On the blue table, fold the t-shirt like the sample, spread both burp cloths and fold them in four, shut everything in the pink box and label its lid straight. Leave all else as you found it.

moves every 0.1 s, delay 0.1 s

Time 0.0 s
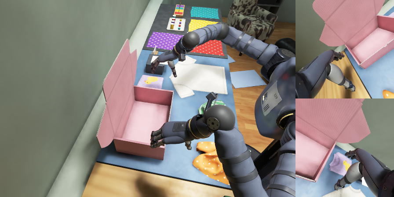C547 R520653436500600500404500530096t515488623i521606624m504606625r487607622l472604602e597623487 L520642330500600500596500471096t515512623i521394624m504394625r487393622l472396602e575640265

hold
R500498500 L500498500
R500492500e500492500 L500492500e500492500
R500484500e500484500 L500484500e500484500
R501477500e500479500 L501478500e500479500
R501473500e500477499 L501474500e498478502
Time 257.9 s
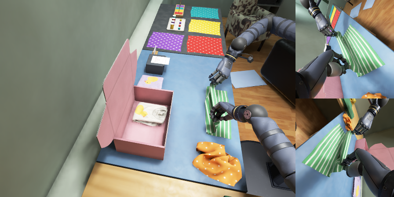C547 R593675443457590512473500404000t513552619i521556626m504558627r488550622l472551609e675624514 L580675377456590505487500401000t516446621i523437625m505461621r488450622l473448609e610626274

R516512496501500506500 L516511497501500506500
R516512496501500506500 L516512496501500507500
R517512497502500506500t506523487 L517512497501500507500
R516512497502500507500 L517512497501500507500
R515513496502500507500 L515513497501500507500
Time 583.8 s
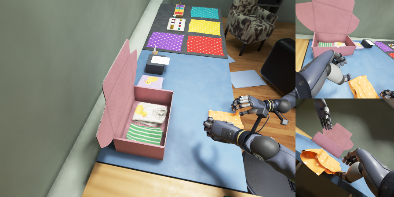C547 R614689401421562504438421504034t515522624i521571625m504571625r487572622l473574609e733690445 L571655362518565574597500476036t515479624i521428625m504427625r488428622l472425609e642621263

R501502500i500495500
R502503500t500505500i500495500m500495500r500494500l500496500
R502503500t500504500i500495500m500495500r500494500l500495500
R502502500t500504500i500495500m500495500r500494500l500495500
R502502500t500504500i500495500m500495500r500494500l500495500
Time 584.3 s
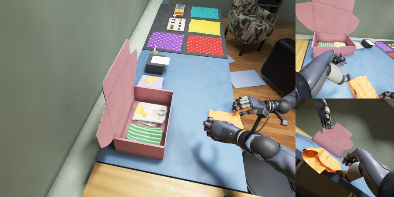C547 R615690401421562504438421504022t515528624i521565625m504565625r487565622l473569609e733690445 L571655362518565574597500476036t515479624i521428625m504427625r488428622l472425609e642621263

R502502500t500504500i500495500m500495500r500494500l500494500
R502502500t500504500i500495500m500495500r500494500l500494500
R502502500t500504500i500495500m500495500r500494500l500494500
R502502500t500504500i500495500m500495500r500494500l500494500
R501502500t500505500i500494500m500495500r500494500l500494500
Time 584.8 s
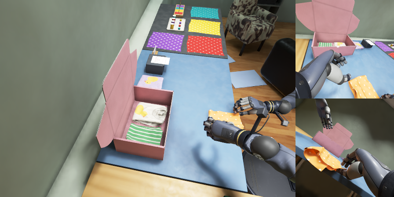C547 R616691401421562504438421504008t515534624i521557626m504557625r487555622l472559610e735690445 L571655362518565574597500476036t515479624i521428625m504427625r488428622l472425609e642621263

R501502500t500505500i500494500m500495500r500494499l500494500
Rt500505500i500494499m500495500l500494500
Rt500506500i500494498m500495500
R501500500t500508499i500494498m500495499r500499500
Rt501512496i499493498m501497498
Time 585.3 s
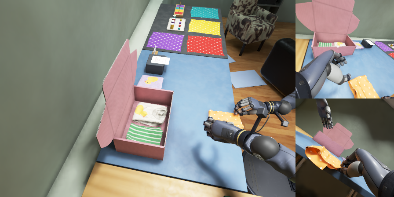C547 R616692401422562504438421504000t515537626i521552626m504551626r487548621l472550610e735690445 L571655362518565574597500476036t515479624i521428625m504427625r488428622l472425609e642621263

R500500500t503527489i498485494m501493496
Rt505540479i497477489m501490494
Rt506542476i498476488m501489494
hold
Rt507538478
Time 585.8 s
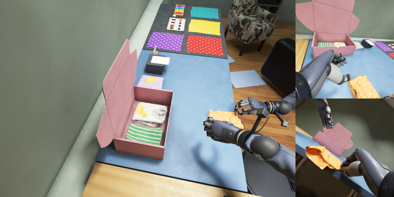C547 R616692401421562504438421504000t513543624i521548625m502549625r487547621l472550610e735690445 L571655362518565574597500476036t515479624i521428625m504427625r488427622l472425609e642621263

R500499500
R500495501500496501500m503488494
R499490502500491502500
R498488504500489503500
R498488504500489503500
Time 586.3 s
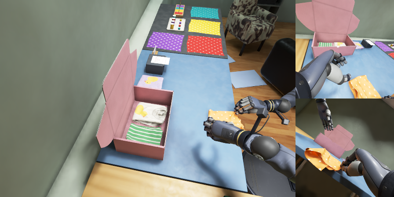C547 R616690401421561499439421500000t515544624i522549625m508551627r487547621l472550610e734689449 L571655361518565574597500476036t515479624i521428625m504427625r488428622l472425609e642621263

R498489503500489502500
R498488503500490502500e493491522
R499493502500494501500
hold
hold
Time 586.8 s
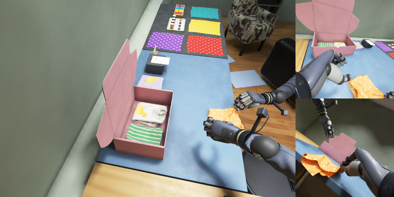C547 R615684403420558485443418489000t515544624i522550626m508552627r487547621l472550610e731685461 L570655362518565574597500476036t515479624i521428625m504427625r488428622l472425609e642621263

hold
R500499500
hold
Re494497508
Re486492519
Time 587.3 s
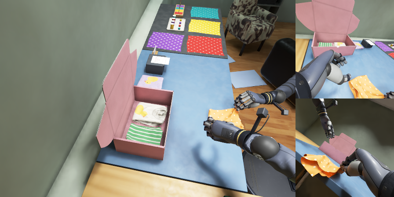C547 R615684403420558485443418489000t515544624i523550626m508551627r487547621l472550610e731685462 L571655362518565574597500476036t515479624i521428625m504427625r488428622l472425609e642621263

Re480489525
Re478487526
Re476485525
R500500499e475484523
R500500500500499500500e476484521
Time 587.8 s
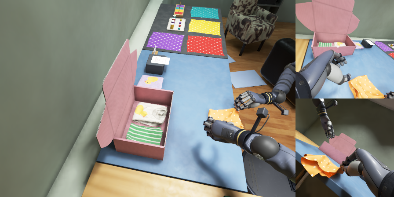C547 R615684403420558485443418489000t515544624i522550626m508551627r487547621l472550610e721679474 L571655362518565574597500476036t515479624i521428625m504427625r488428622l472425609e642621263

R499498501500495501500e483483521 L500500500501500500500
R498494502499489502500 L500499500503500499500
R497490503499486502500 L500499500503500499500
R497488503499485502500 L500499500503500499500
R496486503498485503500 L500499500503500499500
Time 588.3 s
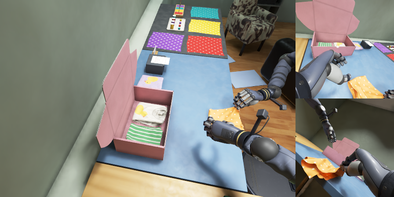C547 R614680403421555472448416482000t515544624i522550626m508550626r487547621l472550610e713670485 L571655362519562576597500476036t515479624i521428625m504427625r488428622l472425609e643622263

R495485504498485503500 L500499499503500499500
R494484503498484502500e495486512 L500498499503500499500
R494482503499484502500e490484512 L500498500503500500500
R493483504499486502500 L500499500503499499500
R493483503498487502500 L500499500503499499500
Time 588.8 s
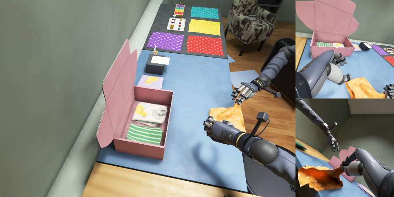C547 R612672404430550449459414470000t515543624i522550626m508550626r487547621l472550610e711662492 L570654362519557580597500476036t515479624i521428625m504427625r488427622l472425609e643624263

R492481503498486502500 L500498500503500499500
R492479504499486502500 L500498499503500499500
R492477503501490498500 L500498499504500499500
R492475502505498493500 L500498499504500500500
R491472501508503491500 L501498500504499499500
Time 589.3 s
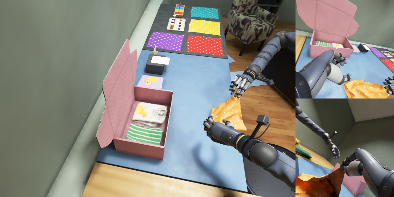C547 R607661405442551436466414462000t515543624i522550626m508550627r487547621l472550610e697643500 L570653361520552583597500477036t515479624i521428625m504427625r488428622l472425609e644626262

R491470500509504491500 L501497500504499499500
R490467501509504491500e499527486 L500497500504499499500
R488466504509505490500e487515486 L500498500504499499500
R486464504509506490500e476497491 L500497499505499499500
R485463503509506490500 L500497499505499499500
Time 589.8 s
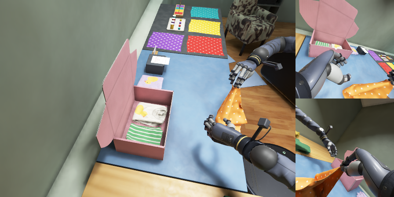C547 R602644407448570451449429453000t515543624i522550626m508550626r487547621l472550610e695648496 L570651362519545587598500479036t515479624i521428625m504427625r488428622l472425609e645628262

R485463502509506490500 L500498499504499499500
R486464502509505490500t505538478 L500497500504499499500
R487465502508506491500 L501497500504499499500
R487465502507509492500 L501496500504500500500
R488466502505511493500 L500496500503500500500
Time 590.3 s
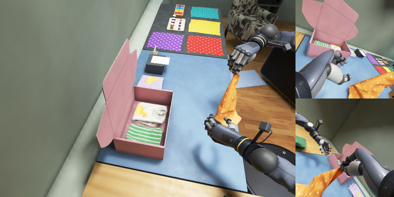C547 R594625408458585468432447450000t516543624i522550626m508550626r487547621l472550610e677637492 L570649361518538591598500481036t515479624i521428625m504427625r488428622l472425609e647630261

R488467502503512494500 L500497501503500499500
R487468503502513494500 L500497502503500499500
R487467503502514494500 L501497502503500499500
R488467502503514494500 L501496501503500500500
R488467501503513494500 L501496501503500500500
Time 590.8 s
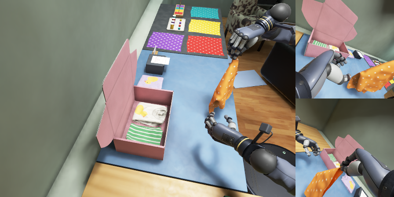C547 R587608410463591482416459466000t516543624i522550626m508551627r487547621l472550610e663621484 L571648362518532593598500480036t515479624i521428625m504427625r488428622l472425609e647632262

R487468502503513494500 L501496502503500499500
R487468503502513495500 L500496503502500499500
R487467502502513495500 L501496503502500499500
R487467502503513494500e492457479 L501496503503500500500
R490473501502511495500 L501497502503500500500
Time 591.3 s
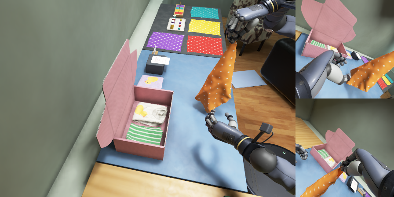C547 R580590412471596494406470486000t515543624i522550626m508551627r487547621l472550610e653603473 L571645363519527594598500480036t515479624i521428625m504427625r488428622l472425609e647634262

R496486501501506498500
L500499501
hold
hold
hold
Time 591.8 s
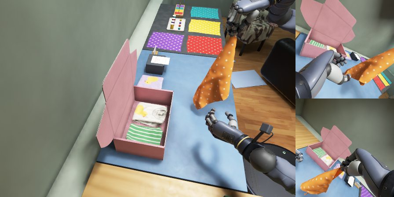C547 R579585413474597498404474493000t515543624i522550626m508550627r487547621l472550610e652593468 L571645364519526595598500480036t515479624i521428625m504427625r488428622l472425609e647635263

hold
hold
hold
hold
hold
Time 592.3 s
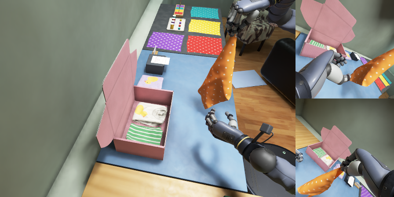C547 R579585413474596498404474493000t515543624i522550626m508550627r487547621l472550610e652594468 L571645364519526595598500480036t515479624i521428625m504427625r488428622l472425609e647635263

hold
hold
hold
hold
hold
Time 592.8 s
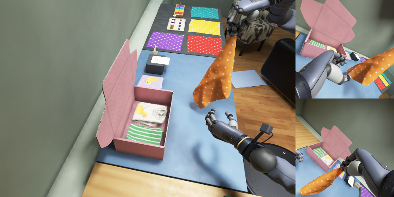C547 R579585412474596498404474493000t515543624i522550626m508550627r487547621l472550610e652594468 L571645364519526595598500480036t515479624i521428625m504427625r488428622l472425609e647635263

hold
hold
hold
hold
hold
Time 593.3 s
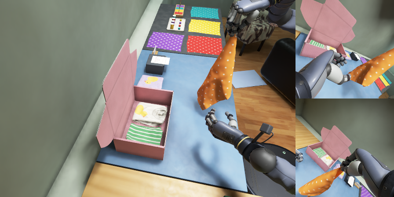C547 R579585412474596498404474493000t515543624i522550626m508550627r487547621l472550610e652594468 L571645364519526595598500480036t515479624i521428625m504427625r488428622l472425609e647635263

hold
hold
hold
hold
hold
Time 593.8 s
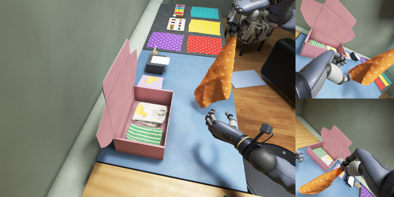C547 R579585412474596498404474493000t515543624i522550626m508550627r487547621l472550610e652594468 L571645364519526595598500480036t515479624i521428625m504427625r488428622l472425609e647635263

hold
hold
hold
hold
hold
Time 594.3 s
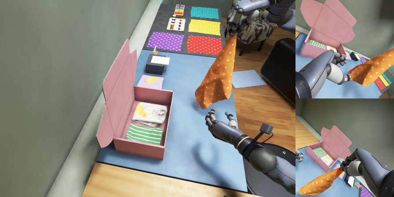C547 R579585412474596498404474493000t515543624i522550626m508550627r487547621l472550610e652594468 L571645364519526595598500480036t515479624i521428625m504427625r488428622l472425609e647635263

hold
hold
hold
hold
hold
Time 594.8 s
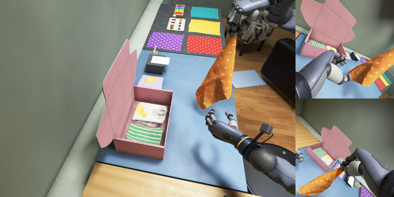C547 R579585412474596498404474493000t515543624i522550626m508550627r487547621l472550610e652594468 L571645364519526595598500480036t515479624i521428625m504427625r488428622l472425609e647635263

hold
hold
hold
hold
hold
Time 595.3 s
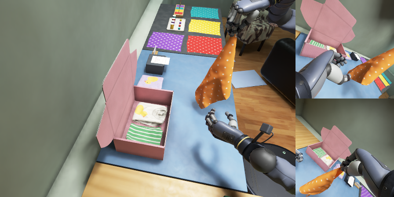C547 R579585412474596498404474493000t515543624i522550626m508550627r487547621l472550610e652594468 L571645364519526595598500480036t515479624i521428625m504427625r488428622l472425609e647635263

hold
hold
hold
hold
hold
hold
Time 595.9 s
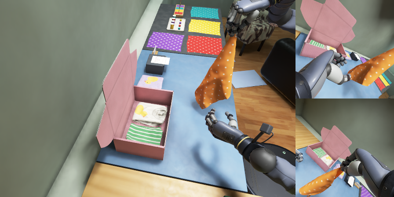C547 R579585412474596498404474493000t515543624i522550626m508550627r487547621l472550610e652594468 L571645364519526595598500480036t515479624i521428625m504427625r488428622l472425609e647635263

hold
hold
R502500504504504502500
R503500508508508503500
R505500509509509504500
R505501508509509504500
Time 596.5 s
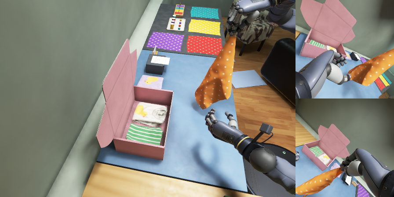C547 R579585415472596505404472497000t515543624i522550626m508550627r487547621l472550610e653592468 L571645364519526595598500480036t515479624i521428625m504427625r488428622l472425609e647635263

R504502508509509504500
R504501509509509504500
R504501509509509504500
R505501508509509504500
R504501508509509504500
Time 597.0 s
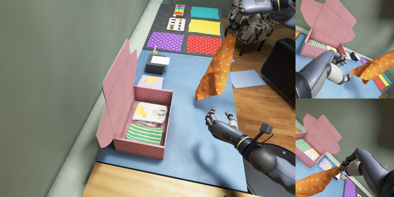C547 R581586420467591526407464507000t515543624i522550626m508551627r487547621l472550610e653590468 L571645364519526595598500480036t515479624i521428625m504427625r488428622l472425609e647635263

R504501508509509504500
R504502509508509504500
R504502509509509504500
R504502509509509504500
R504501508509509504500
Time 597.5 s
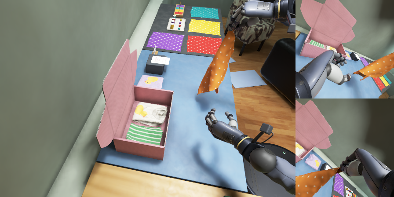C547 R583586426466582546412455516000t515543624i522550626m508550626r487547621l472550610e654588467 L571645364519526595598500480036t515479624i521428625m504427625r488428622l472425609e647635263

R504501508509509503500
R503502508509509503500e501493497
R503502509509509504500
R503502509508508504500
R502501506505505502500
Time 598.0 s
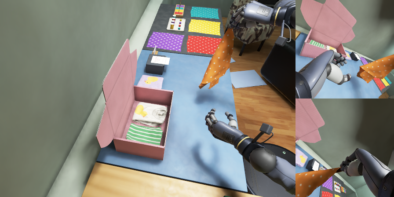C547 R585587431470571564419445522000t515542624i522550626m508550626r487547621l472550610e654585466 L571645364519526595598500480036t515479624i521428625m504427625r488428622l472425609e647635263

R501500502
hold
hold
hold
hold
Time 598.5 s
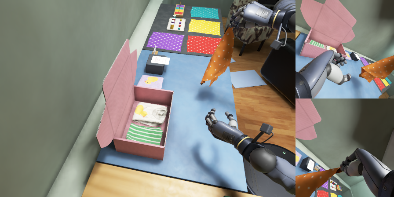C547 R586587433471567568421443523000t515542625i522550626m508550626r487547621l472550610e653585465 L571645364519526595598500480036t515479624i521428625m504427625r488427622l472425609e647635263

hold
hold
hold
hold
hold
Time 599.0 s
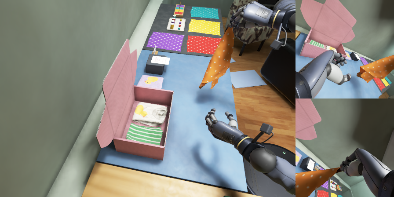C547 R586587433471567568421443523000t515542625i522550626m508550626r487547621l472550610e653585465 L571645364519526595598500480036t515479624i521428625m504427625r488428622l472425609e647635263

hold
hold
hold
hold
hold
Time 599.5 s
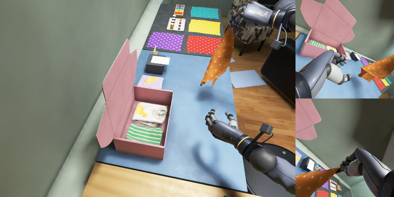C547 R586587433471567568421443523000t515542625i522550626m508550626r487547621l472550610e653585465 L571645364519526595598500480036t515479624i521428625m504427625r488428622l472425609e647635263

hold
hold
hold
hold
hold
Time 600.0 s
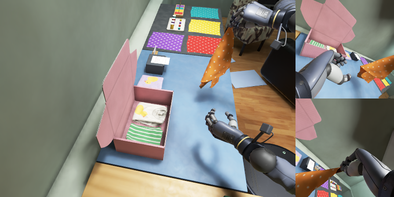C547 R586587433471567568421443523000t516542625i522550626m508550626r487547621l472550610e653585465 L571645364519526595598500480036t515479624i521428625m504427625r488428622l472425609e647635263

hold
hold
hold
hold
hold
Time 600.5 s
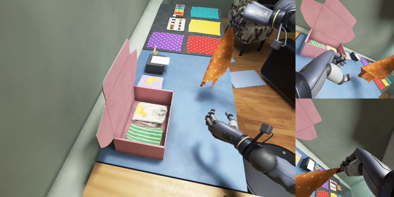C547 R586587433471567568421443523000t516542625i522550626m508550626r487547621l472550610e653585465 L571645364519526595598500480036t515479624i521428625m504427625r488428622l472425609e647635263

hold
hold
hold
hold
hold
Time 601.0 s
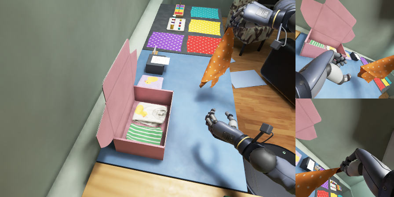C547 R586587433471567568421443523000t516542625i522550626m508550626r487547621l472550610e653585465 L571645364519526595598500480036t515479624i521428625m504427625r488428622l472425609e647635263

hold
hold
hold
hold
hold
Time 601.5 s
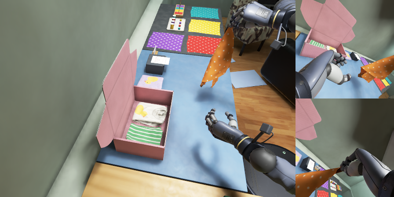C547 R586587433471567568421443523000t516542625i522550626m508550626r487547621l472550610e653585465 L571645364519526595598500480036t515479624i521428625m504427625r488428622l472425609e647635263

hold
hold
hold
hold
hold
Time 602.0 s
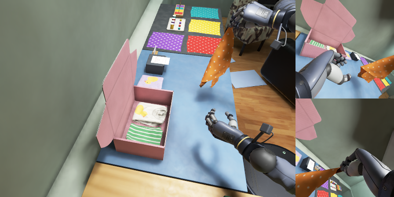C547 R586587433471567568421443523000t516542625i522550626m508550626r487547621l472550610e653585465 L571645364519526595598500480036t515479624i521428625m504427625r488428622l472425609e647635263

hold
hold
hold
hold
hold
